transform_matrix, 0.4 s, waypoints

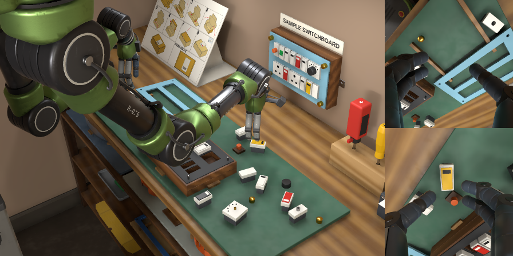R 662 11 88, -1 0 -100, -73 -69 1, 34, tips 0 -26 145, 12 25 146, -12 25 146. L 465 385 165, 0 -1 -100, 73 69 -1, 56, tips 0 37 146, 12 -36 147, -12 -36 147. Base. Camera -122 -948 1006, 42 69 -59, 84 -55 -6
right matrix: 0.685 -0.728 -0.011 0.662 -0.728 -0.685 -0.004 0.011 -0.005 0.010 -1.000 0.088; gripper: 0.034; thumb: 0.000 -0.026 0.145; index: 0.012 0.025 0.146; middle: -0.012 0.025 0.146
left matrix: -0.687 0.727 -0.003 0.465 0.727 0.687 -0.006 0.385 -0.002 -0.007 -1.000 0.165; gripper: 0.056; thumb: 0.000 0.037 0.146; index: 0.012 -0.036 0.147; middle: -0.012 -0.036 0.147
base: 0.000 0.000 0.000

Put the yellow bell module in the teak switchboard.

right matrix: 0.639 -0.769 0.005 0.672 -0.769 -0.639 -0.002 0.005 0.005 -0.003 -1.000 0.051; gripper: 0.035; thumb: 0.000 -0.027 0.145
left matrix: -0.687 0.727 -0.003 0.464 0.727 0.687 -0.006 0.385 -0.002 -0.007 -1.000 0.165
